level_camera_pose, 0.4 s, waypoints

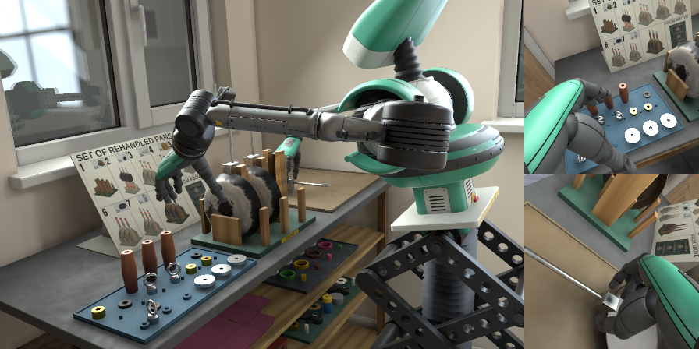R 74 422 1587, -3 100 2, -55 0 -84, 26, tips 15 18 124, 15 75 126, 7 44 74, -10 40 66, -21 39 59. L -141 258 891, 24 91 35, 83 -1 -55, 96, tips 15 12 123, 21 -106 124, 4 -106 125, -13 -107 122, -28 -104 102. Base. Camera 490, -1 25 97, 100 6 0
R518605647497600502445500416026t500500500i500500500m500500500r500500500l500500500 L465564473524591535583499445096t500500500i500500500m500500500r500500500l500500500 B500500500

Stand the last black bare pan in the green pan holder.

R518609647497600502445500416026l499500499
